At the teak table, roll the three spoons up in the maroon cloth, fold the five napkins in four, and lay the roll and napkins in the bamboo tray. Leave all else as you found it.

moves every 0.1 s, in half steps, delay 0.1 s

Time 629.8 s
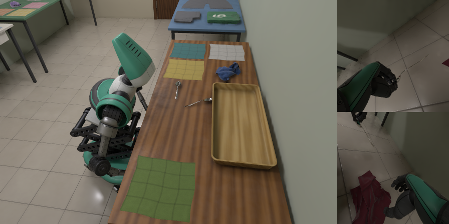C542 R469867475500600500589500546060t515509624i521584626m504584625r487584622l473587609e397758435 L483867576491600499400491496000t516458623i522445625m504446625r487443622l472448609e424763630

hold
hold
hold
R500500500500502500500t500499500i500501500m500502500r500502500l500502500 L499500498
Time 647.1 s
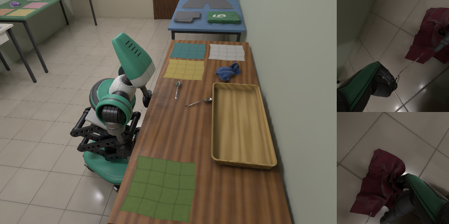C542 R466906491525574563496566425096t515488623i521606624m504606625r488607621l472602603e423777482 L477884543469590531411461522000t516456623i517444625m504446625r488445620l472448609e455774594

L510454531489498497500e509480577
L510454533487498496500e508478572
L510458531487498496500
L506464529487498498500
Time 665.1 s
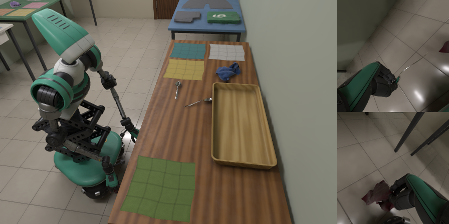C542 R401847460502595531522530407000t517545621i522557625m505552624r488550622l473587610e329741475 L423840549474595517408470526000t516457623i520444626m504446625r488442622l472448609e380737609

R498456501e506450508 L497456499e484450483
R500458500e508450507 L498458501e484450483
R500456500e506450508 L498456501e484450483
R500456500e506450508 L498456501e487450484
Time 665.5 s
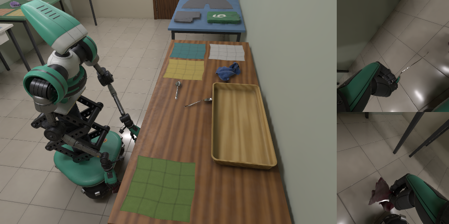C542 R401838460502595531521530407000t517545621i522557625m505552624r488550622l473587610e330731477 L423831549474595517408470526000t516457623i521444626m504446625r487442622l472448609e377727606

R498454501e505450509 L500454500e487450484
R498454501e504450507 L498454501e487450484
R498456501e505450506 L498456501e487450484
R498456501e507450505 L497456499e489450483
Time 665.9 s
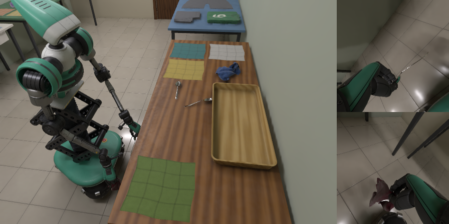C542 R401829460502595531521530407000t517545621i522557625m505552624r488550622l473587610e331721478 L423822549474595517408470526000t516457623i521444626m504446625r487442622l472448609e374717603

R498454501e505450506 L497454499e487450484
R498454501e505450506 L498454501501500502500e487450484
R498456501e505450506 L497456499e487452484
R497456499501500502500e505452506 L498456501e488452486
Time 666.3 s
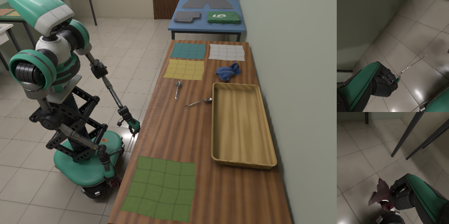C542 R400820460502595531521530407000t517545621i522557625m505552624r488550622l473587610e333710480 L422813549473595517408469526000t516457623i521444626m504446625r487442622l472448609e372707600

R497454499e505452506 L497456499e487452489
R498456501e507452505 L498456501e489452488
R496458502e506452503 L496458502e488454486
R498460501e509452504 L497460499e488454481
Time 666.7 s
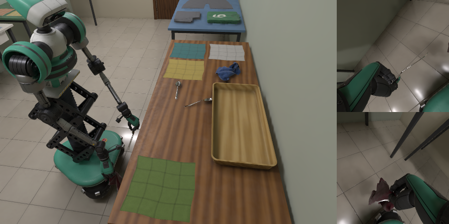C542 R400812460501595532521531407000t517545621i522557625m505552624r488550622l473587610e334701481 L422804549473595517408469526000t516457623i521444626m504446625r487442622l472448609e370697597

R497466499e517450502 L498466501e492454475
R498474501e519458501 L497474499e493460474
R498484501499500503500e513474502 L496484502501500502500e493476483
R498494501e505492504 Lt502480491i500514494r501503499e494494492
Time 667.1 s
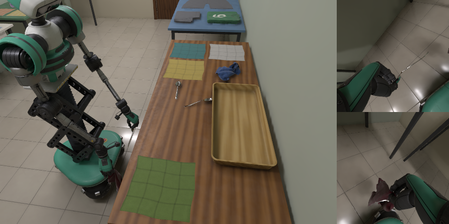C542 R399806460501595532521531407000t517545621i522557625m505552624r488550622l473587610e336691481 L421798549473595517408469526000t516457623i521444626m504446625r487442622l472448609e368688592

hold
R500498500 L502498499
hold
Li498513495r500502499
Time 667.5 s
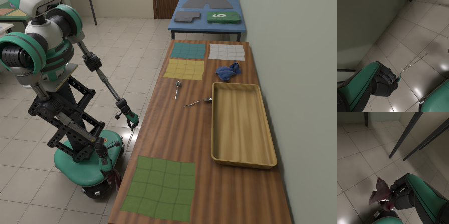C542 R399805460500595532521531407000t517545621i522557625m505552624r488550622l473587610e337690482 L421798550472594517409468526000t517457624i523444626m504446625r488442622l472448609e367687591

hold
hold
hold
hold
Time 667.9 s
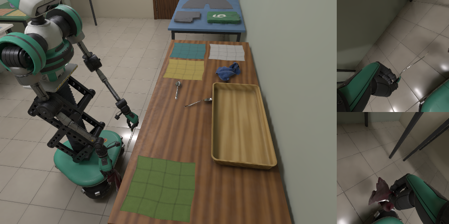C542 R399805460500595532521531407000t517545621i522557625m505552624r488550622l473587610e337690482 L421798549472595517409469526000t517457624i523444626m504446625r487442622l472448609e367687591

hold
hold
hold
hold
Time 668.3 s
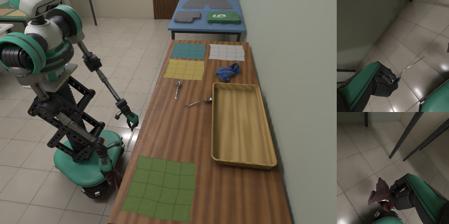C542 R399805460500595532521531407000t517545621i522557625m505552624r488550622l473587610e337690482 L421798549472595517409469526000t517457624i523444626m504446625r487442622l472448609e367687591

hold
hold
hold
R502494499499498498500 L500494500
R502486499499496498500t502519491i498484494e482502496 L501490502499500498500t500481491i497514494
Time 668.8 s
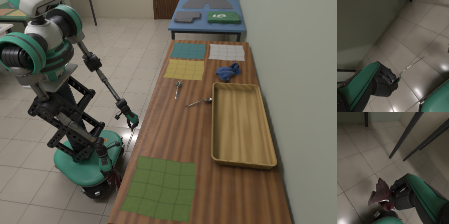C542 R399805460500595532521531407000t517545621i522557625m505552624r488550622l473587610e337690482 L421798549472595517409469526000t517457624i523444626m504446625r487442622l472448609e367687591

R504474498496492497500t502519490i498483493m500495497e469502489 L504482503498500496500
R505464497495490498500e462502484 L505476504498500496500
R510454497492488497500t502520490i497483493m500494497r500499500e456502480 L505466506498500496500t500482492r500501500
R511446499492486497500e452500473 L506460508497500495500
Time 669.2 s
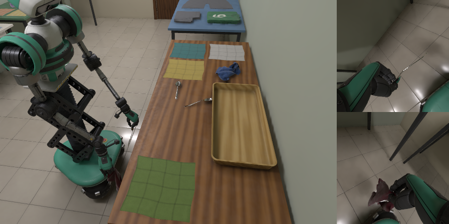C542 R400801460500596529525528408000t517546621i524557625m504552624r488550622l473587610e332690480 L422795550474595517408470526000t517457623i521444626m504446625r487442621l472448609e365687595

R512434498491482496500e448496462 L507452510496498493500
R514426497490478494500t502520490e449492459 L509448509495498494500t501480490i499515493r500502499
R514420497488476495500i498482493e451492467 L510444511495500494500t500481491
R514414497488474495500e455490474 L510440511495500491500t501478490i499516493m500505498
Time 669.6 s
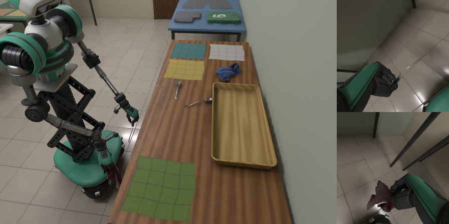C542 R403788459500597523537521410000t517546621i522557626m504552624r488550622l473587610e322690474 L423786551478597514407475526000t517457623i521444626m504446625r487442622l472448609e361687604

R519408497487474493500e458488472 L511436512495500491500t500481492i499514494m500504498
R520404494487472493500r500499500 L511432512495498491500t501478490i499516493
R520402494485472492500t502521489 L512432514495498491500t501476488i499518493m501505498
R520398494486472491500m500494497 L511430512494500492500t502474487i500519492
